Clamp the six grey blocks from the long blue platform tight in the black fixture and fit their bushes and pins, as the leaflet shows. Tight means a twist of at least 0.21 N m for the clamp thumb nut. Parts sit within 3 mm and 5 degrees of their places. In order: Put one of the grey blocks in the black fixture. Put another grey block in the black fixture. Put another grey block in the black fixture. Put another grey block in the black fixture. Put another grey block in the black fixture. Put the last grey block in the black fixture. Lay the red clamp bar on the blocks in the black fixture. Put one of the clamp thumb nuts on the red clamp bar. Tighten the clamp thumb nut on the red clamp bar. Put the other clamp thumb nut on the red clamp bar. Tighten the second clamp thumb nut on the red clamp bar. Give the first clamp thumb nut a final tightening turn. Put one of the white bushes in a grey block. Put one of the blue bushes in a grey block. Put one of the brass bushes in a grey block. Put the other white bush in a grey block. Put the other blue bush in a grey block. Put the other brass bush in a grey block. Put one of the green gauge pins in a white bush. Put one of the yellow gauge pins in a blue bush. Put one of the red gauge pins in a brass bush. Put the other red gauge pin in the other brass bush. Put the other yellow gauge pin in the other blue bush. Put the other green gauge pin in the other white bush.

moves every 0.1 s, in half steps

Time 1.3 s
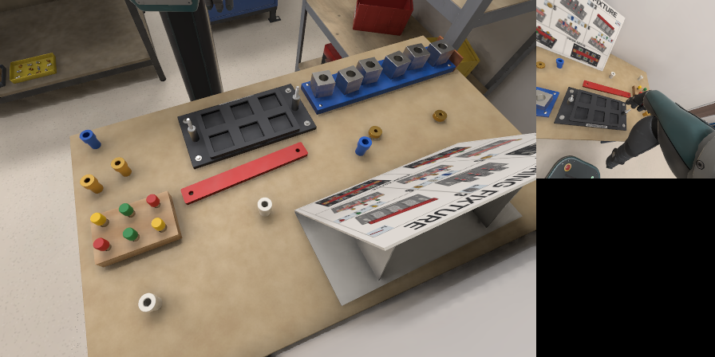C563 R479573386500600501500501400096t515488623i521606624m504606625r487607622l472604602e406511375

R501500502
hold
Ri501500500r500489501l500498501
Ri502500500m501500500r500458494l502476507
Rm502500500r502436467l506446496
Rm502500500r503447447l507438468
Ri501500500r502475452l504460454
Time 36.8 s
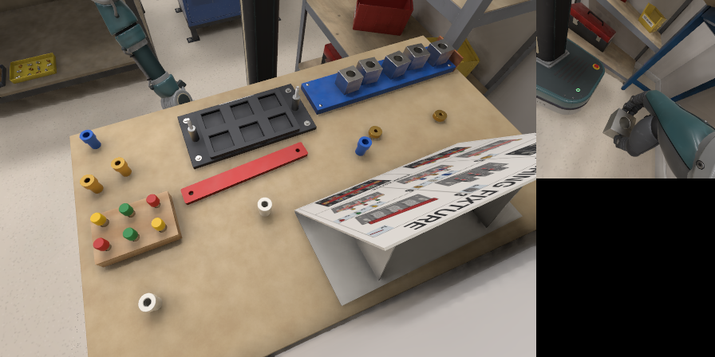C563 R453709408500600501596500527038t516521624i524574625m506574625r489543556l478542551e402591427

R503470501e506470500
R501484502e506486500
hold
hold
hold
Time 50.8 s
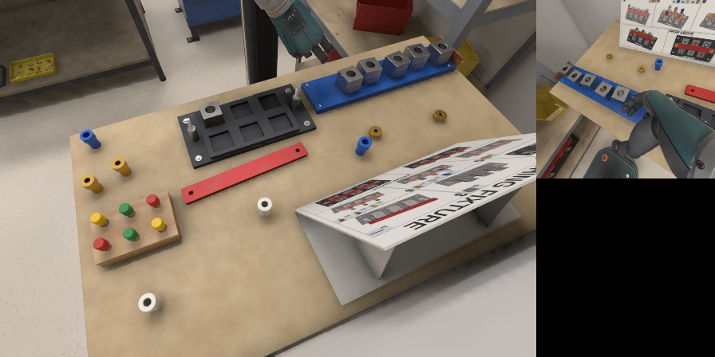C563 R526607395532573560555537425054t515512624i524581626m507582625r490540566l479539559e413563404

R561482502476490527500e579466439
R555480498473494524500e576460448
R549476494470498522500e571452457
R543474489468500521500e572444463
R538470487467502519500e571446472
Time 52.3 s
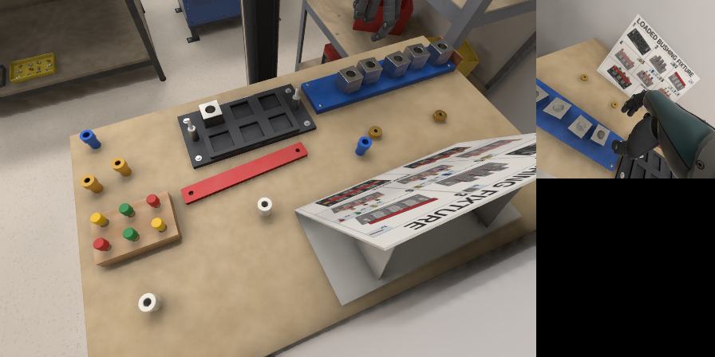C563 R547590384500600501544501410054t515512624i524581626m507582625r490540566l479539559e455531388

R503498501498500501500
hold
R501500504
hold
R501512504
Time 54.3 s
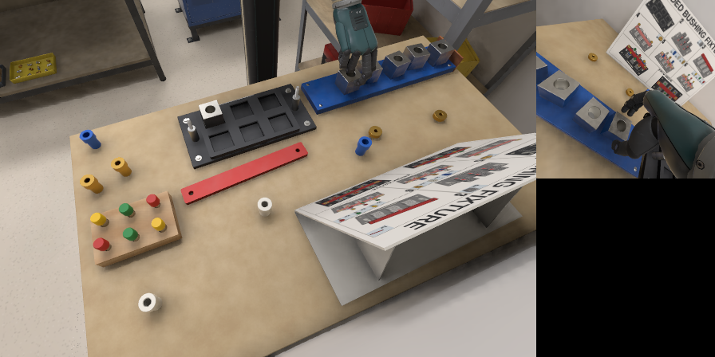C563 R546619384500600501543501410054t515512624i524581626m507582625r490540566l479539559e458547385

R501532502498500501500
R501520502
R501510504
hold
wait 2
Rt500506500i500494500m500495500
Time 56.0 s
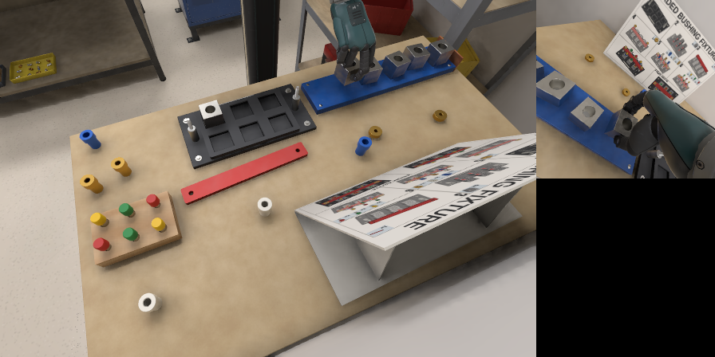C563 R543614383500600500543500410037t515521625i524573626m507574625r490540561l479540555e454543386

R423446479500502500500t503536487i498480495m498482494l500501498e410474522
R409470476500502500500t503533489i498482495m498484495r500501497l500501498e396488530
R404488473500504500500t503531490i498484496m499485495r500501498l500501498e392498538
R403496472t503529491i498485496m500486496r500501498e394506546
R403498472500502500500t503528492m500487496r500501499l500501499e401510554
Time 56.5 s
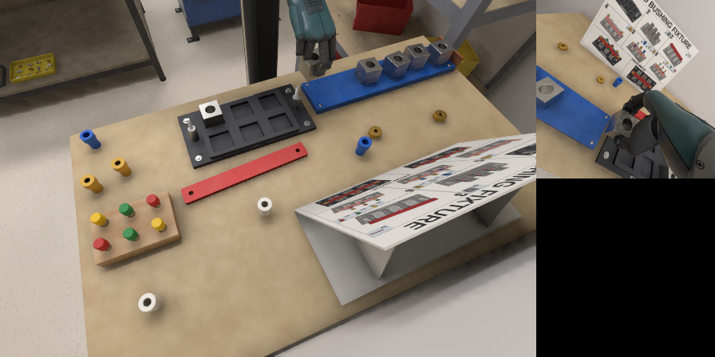C563 R519607376500600500541500409038t515521624i524573625m507574625r490541557l478541552e427540395

R403498472500502500500t503527492r500501499e406512561
R402498474501504502500t503528492r500501499e410514566
R401504472e418518569
R404514473498502501500t504532490i498483496m499485495r500501499e426522570
R415534475498502501500t504533489i498482496m499484495
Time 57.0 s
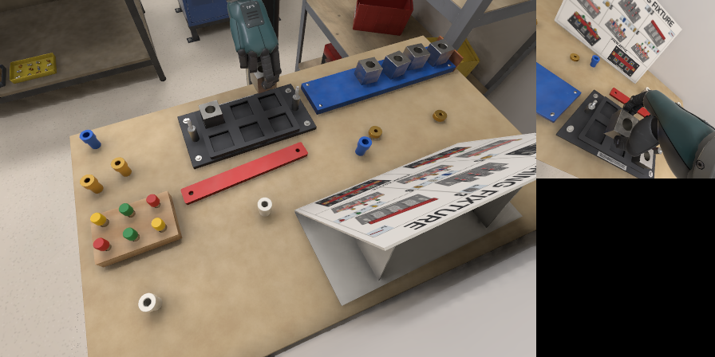C563 R492608368500600500538500408038t515521624i524573625m507574625r490542556l478542551e403545412

R433556481500502500500t504534488
R457564489500502500500i498482495
R479552495
R496532501
hold
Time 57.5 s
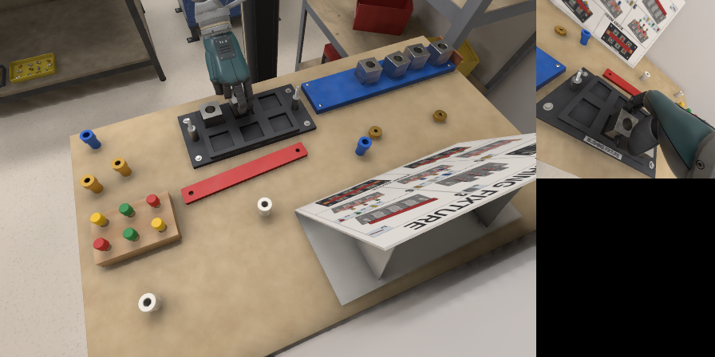C563 R481621364500600501537500407038t515521624i524573625m507574625r490543556l478542551e398549418

R501500504
hold
hold
R503500501
R503504503501504502500
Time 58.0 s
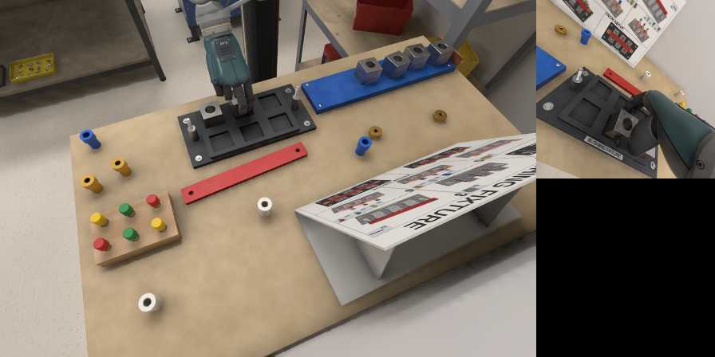C563 R481623364500600500537500407038t515521624i524573625m507574625r490543556l478542551e399549418

R503508503
R503506503
R501504502
R499504503
R498504501
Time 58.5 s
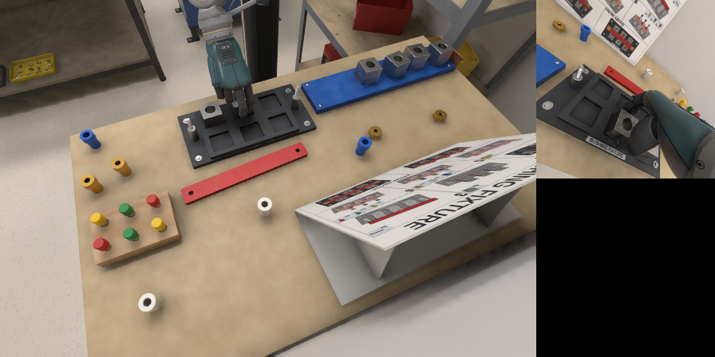C563 R481625364500600501536501407038t515521624i524573625m507574625r490543556l478542551e399550417

R500504500
R501504502
R501506504
R501508504
hold
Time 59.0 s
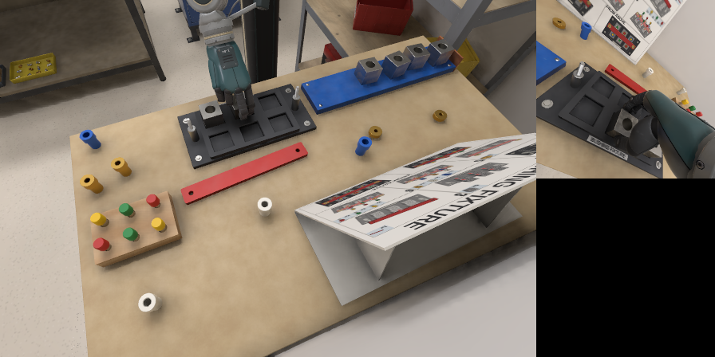C563 R481627364500600501535501407038t515521624i524573625m507574625r490543556l478542551e400550416

R501500502
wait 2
R501502502t502518496i499491498m499491498
Rt499500500i500499500m500499500
Rt500499500i500501500m500501500
Rt500499500i500502500m500502500
Rt500499500i500502500m500502500
Rt500498500i500503500m500503500
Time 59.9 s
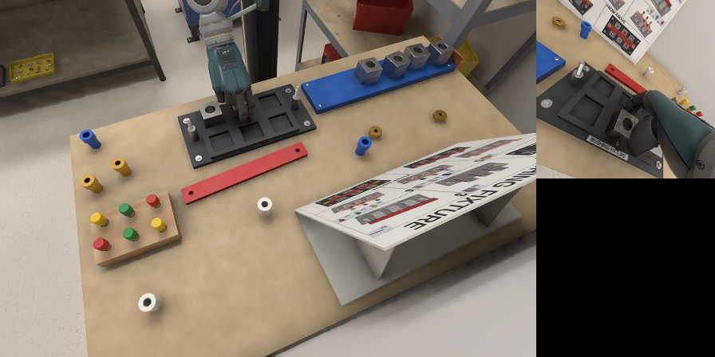C563 R481627364500600501535501406043t515517624i524576625m507576625r490543556l478542551e400550416

R501498504t500492500i500507500m500507500r500499504l501498502
Rt500494500i499506500m500506500r500499503l500499503
Rt500496500i499503500m500503500r500498507l501498506
Rr500499504
R503488503l500500503
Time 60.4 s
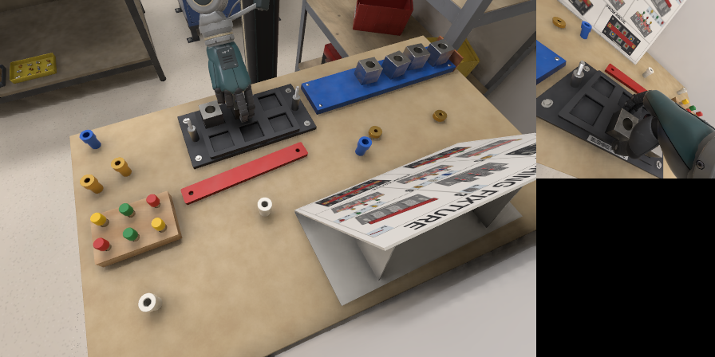C563 R481627364500600501535501406055t515512624i524581625m507582625r490541562l479539557e400550416

R503468503r500500502l500500502
R513446506500502500500t500501500r500500502l500500502
R530428512l501499502
R554432522r500500502
R576448528e544470453
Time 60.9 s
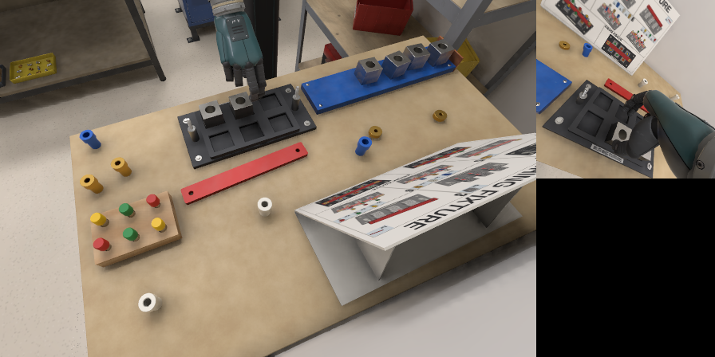C563 R487613367500600501535501406054t515512624i524581625m507582625r490541564l479539559e401547414

R590470533500502500500e566470438
R596486535r500499501
R594496536500502500500
R596496537500502500500
R596498537500502500500e600490443
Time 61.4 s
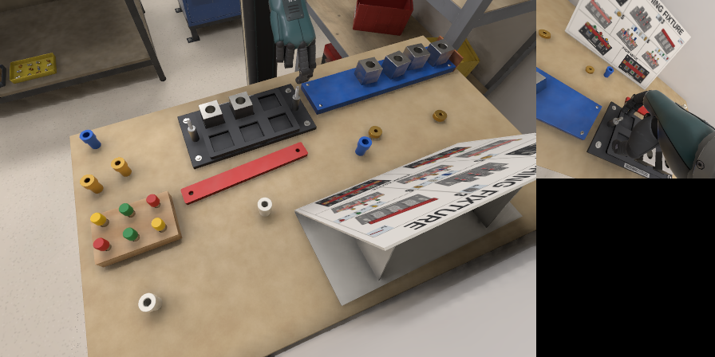C563 R512609375500600501533501406054t515512624i524581625m507582625r490540566l479539559e423542397

R596500537500502500500e603490451
R596500537e604494459
R596500537499502498500e608500468
R596498535e609502477
R596500535500502500500e612504484
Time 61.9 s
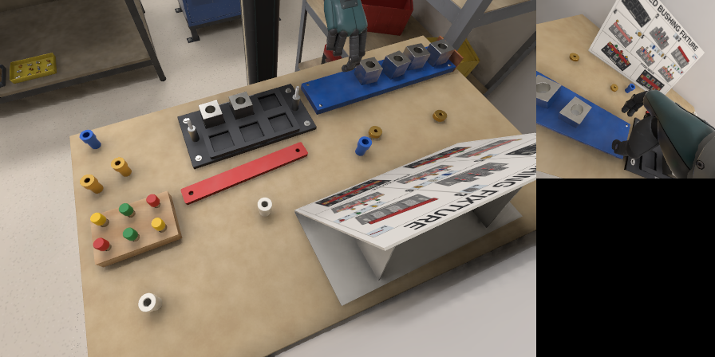C563 R541609386500600501531501405054t515512624i524581625m507582625r490540566l479539559e453541386

R594504536e606506491
R589512536500502500500e603512498
R572518530
R546522518
R523520508
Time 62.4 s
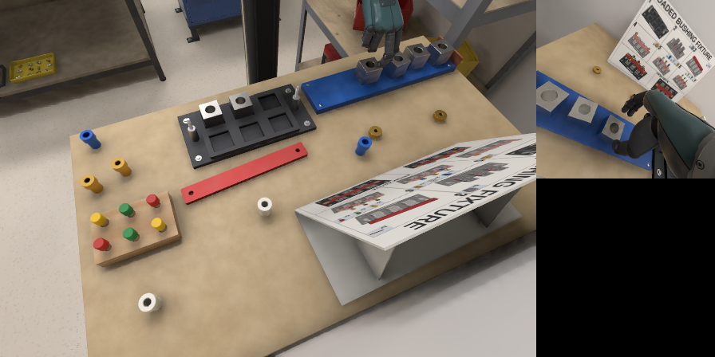C563 R559613392499600501530501405054t515512624i524581625m507582625r490540566l479539559e476544386

hold
hold
hold
R499514503
R499528503
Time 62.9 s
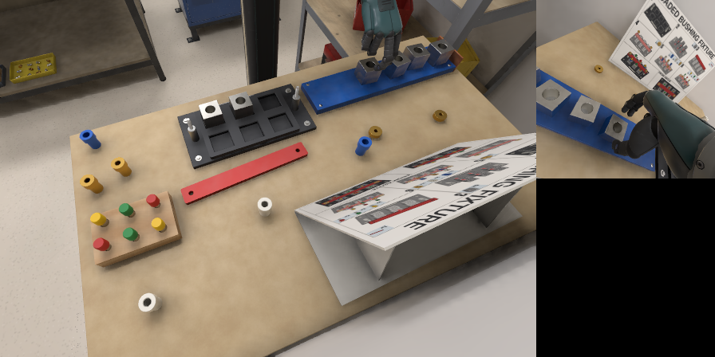C563 R559616392500600501530501405054t515512624i524581625m507582625r490540566l479539559e477545386

R501538502
R501540502
R501534504e504516500
R501522504
R501510502497500499500
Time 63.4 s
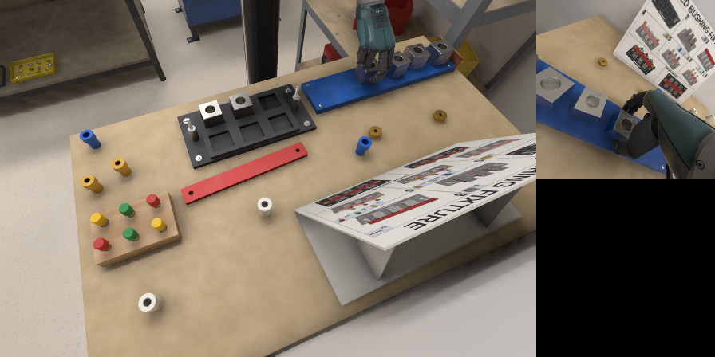C563 R559624392500600500530501405054t515512624i524581625m507582625r490540566l479539559e479550386

hold
hold
hold
Rt500506500i500494500m500494500
Rt500511500i500489500m500489500
Rt500505500i500498500m499498500
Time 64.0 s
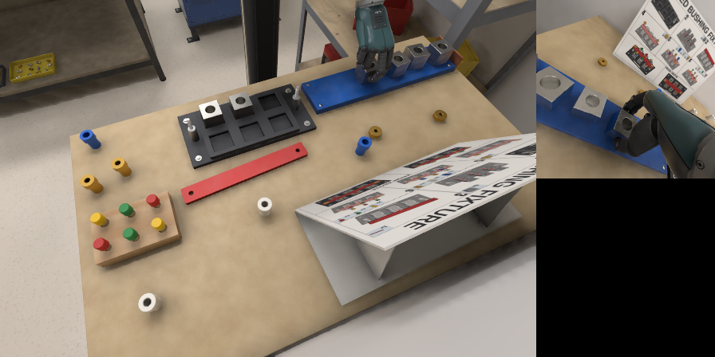C563 R559625392500600500530500405041t515518625i524575626m507575625r490540566l479539559e479551386

Rt501518497i499492499m499492498r500501498l500501498
Rt503532490i499486496m499486495r500500497l500500497
Rt504540485i498479495m499480493
R501486504r500500497l501500498
R501464504t504539485i498477494m500478493r500500497l501501498
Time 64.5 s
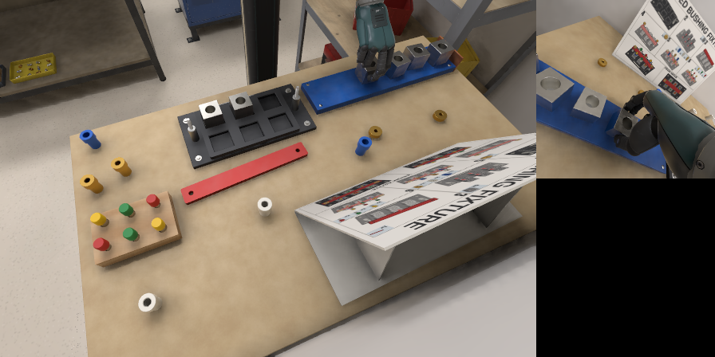C563 R559623392500600500530500405038t515522624i523575625m505575625r490540562l479539556e478550386

R496434500l501501498
R484410498r500500497l500500498e467444498
R461410489500498500500t503538485i498479494m499480493l500500498e446442500
R434428481t503535487i498481495m498482493r500500497l500500498e416456501
R412454472501498502500t503532489i498482496m498483494r499501498l500501498e392474504
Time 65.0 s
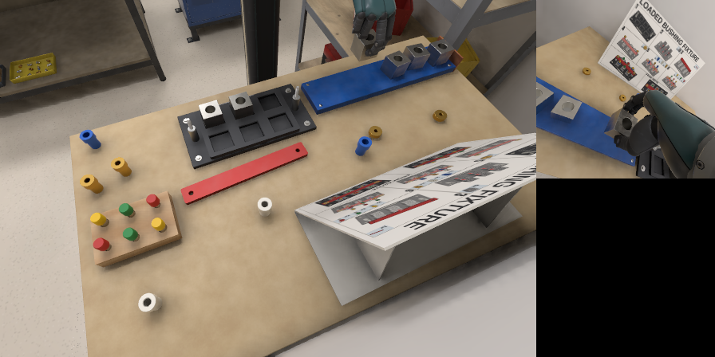C563 R549603389500600500531500405038t515521624i524574625m506574625r491540558l479540553e466538386

R401478468501496502500t503530490i498484496m499484495e382488512
R396492466m500485495r499501499l500501499e377500520
R397496467500496500500t502529491r500501499l500501499e372506531
R397498467e379510541
R397500467501498502500t503530490m499485495r500501499l500501499e378512550
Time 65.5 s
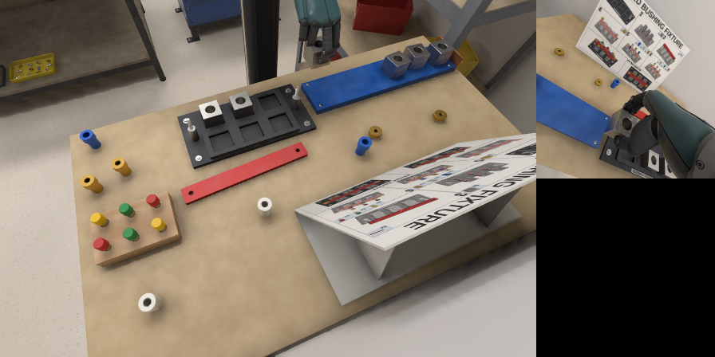C563 R520601379500600500534500406038t515521624i524574625m507574625r490541557l478541551e433538392

R401510468501498502500e391516556
R404528469501496502500t503532490m499484495r500501499
R419552474t503535488i498482496m499483494r500502499
R441576482498498501500t504536487i497481495m499482494
R468578489
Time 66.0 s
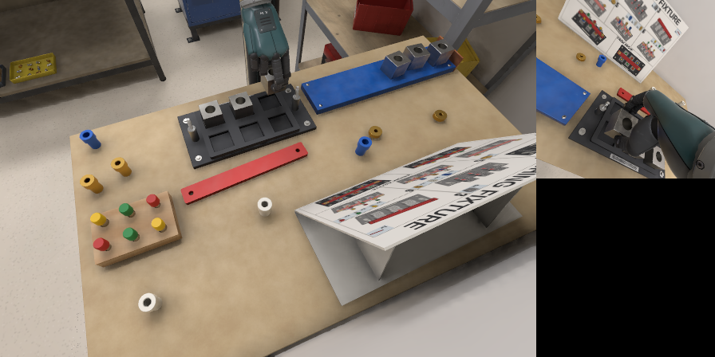C563 R500612372500600500536501407038t515521624i524574625m507574625r490543556l478542551e410546405

R486564497
R496538501500500500500
hold
R501500504
hold
hold
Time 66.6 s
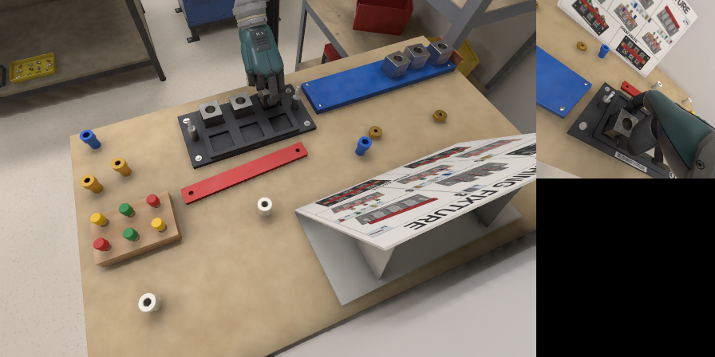C563 R498622371500600500537501407038t515521624i523574625m506574625r490543556l478542551e410550406

R503500501e499492503
R503504503499498498500
R503508503
R501508504
R501504504t503535488
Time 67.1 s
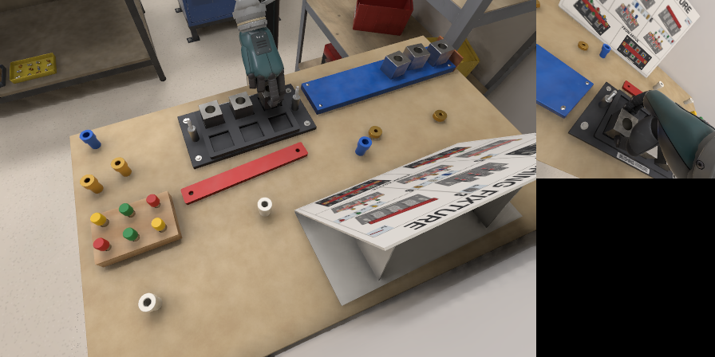C563 R498624371501600500537500407038t515521624i523574625m506574625r490543556l478542551e410550406

R501504502
R500504500
R500504500
R501504502t503534488i499482496m499483494
R501506502
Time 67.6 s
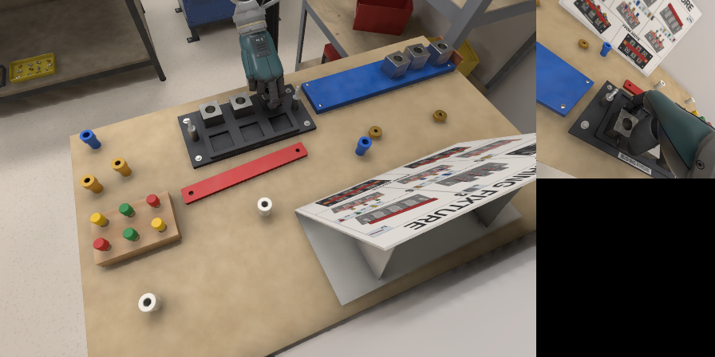C563 R498625371501600500537500407038t515521624i523574625m506574625r490543556l478542551e410550405

R501508502
R501506502
hold
Rt503533489i498483496m500484495
hold
Rt502530490i499485496m500486495
Rt501514497i500493499m500493498
Rt500499500i501500500m499500500
R501502504t500499500i500501500m500501500
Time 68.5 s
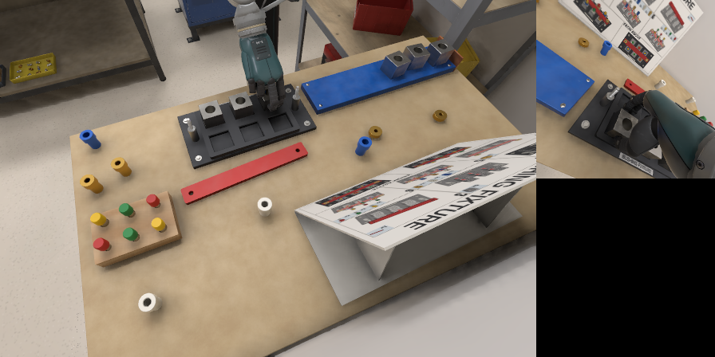C563 R498627371501600500537500407039t515519624i524574625m506574625r490543556l478542551e411551405

Rt500499500i500502500m500502500
Rt500499500i499502500m500502500
Rt500497500i500504500m500504500
Rt500492500i500508500m500508500r500498504l500498504
Rt500494500i500506500m500506500l500499503
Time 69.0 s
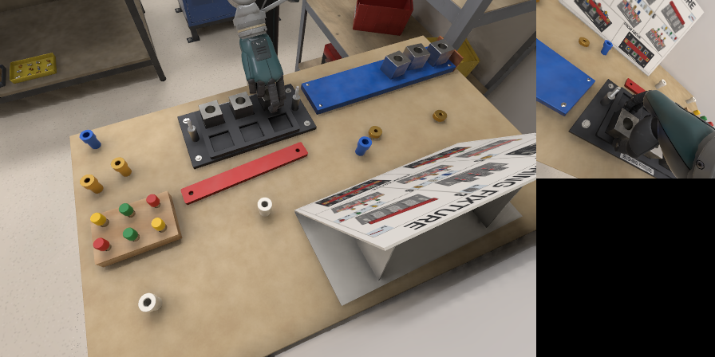C563 R498627371500600500537500407052t515514624i524581625m506581625r490542558l478541553e411551405

Ri500502500m500502500r500498507l501498506
Rl500500503
R503482501500498500500t500501500l500500503
R503460503r500500502l500500502
R514436508r500500502
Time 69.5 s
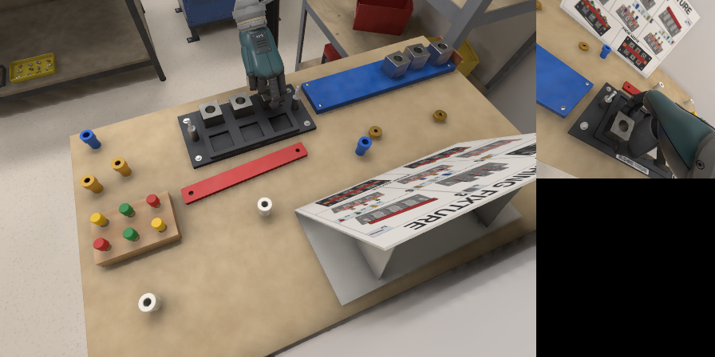C563 R498623371501600500538500408054t515512624i524581625m506581625r490541563l478540557e410550406

R529416512r500500502
R553420520501498502500l500500501e533462474
R577438526501496502500r500499501e560460457
R594464532500496500500r500499501
R600484536500496500500l501499501
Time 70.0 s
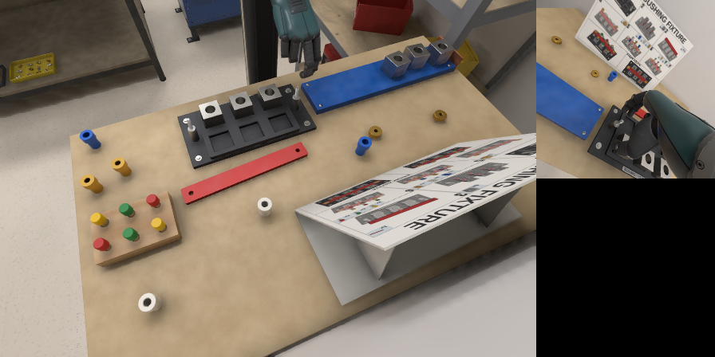C563 R517606377500600501540500409054t515512624i524581625m506581625r490540566l478540559e422541397

R601494538500496500500
R601498538500496500500e606490458
R603498537500496500500e609488466
R603498537500496500500e610496474
R603498537500496500500e611502482
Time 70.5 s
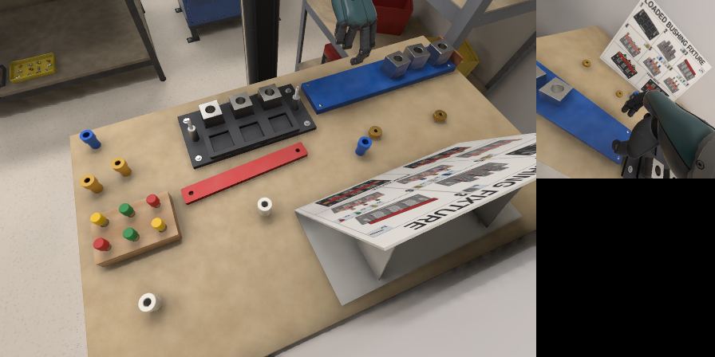C563 R544605387499600501544501410054t515512624i524581625m506581625r490540566l479539560e452539387

R602498535497496499500e608502490
R600502536497496499500e604502498
R601504538500496500500e607506505
R597512535500496500500e601516510
R590526533e591526514
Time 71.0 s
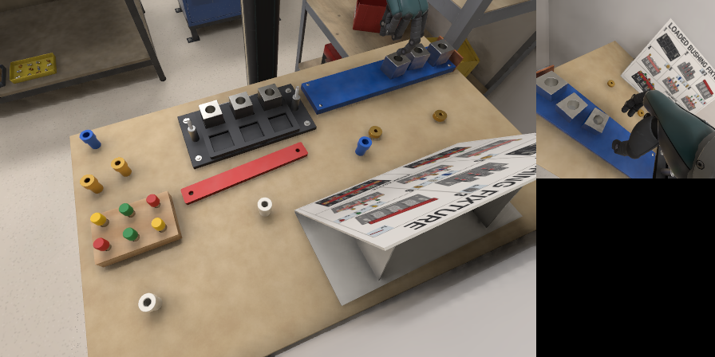C563 R571607396499600500547501412054t515512624i524581625m506581625r490540566l479539560e481540387

R565536524499498498500e565526513
R536536514
R511526506
R501510504
hold
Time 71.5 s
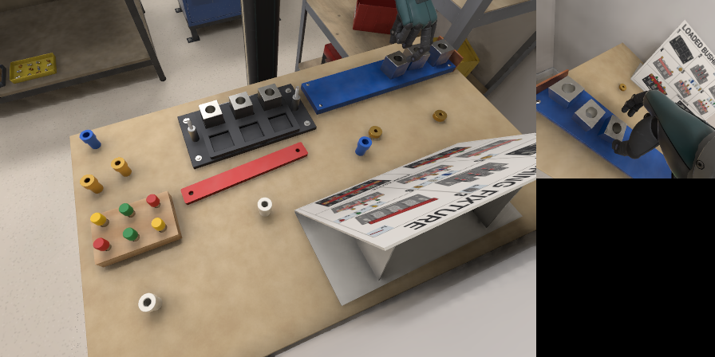C563 R578614398500600500547500412054t515512624i524581625m506581625r490540566l479539560e491545389

hold
hold
R500514500
R498528501
R498534501
R501530502
